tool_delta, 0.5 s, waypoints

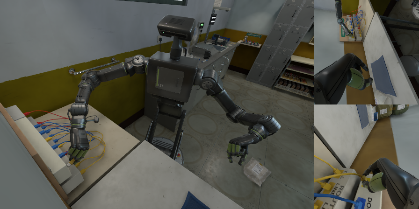R -316 598 356, -41 74 -53, 77 -3 -64, 2, tips 12 35 124, 21 58 127, 7 45 63, -10 43 55, -22 42 51. L 408 557 365, -16 73 -67, 97 -1 -24, 12, tips 16 -28 125, 15 -66 126, 6 -44 74, -10 -41 66, -21 -39 59. Base. Camera 763, 5 59 80, 100 -9 0

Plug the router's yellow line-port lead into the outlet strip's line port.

R496500504500500500498t507518494i499481493m500500500r499499500l500500500 L500500500500500500499t500500500i500500500m500500500r500500500l499500499
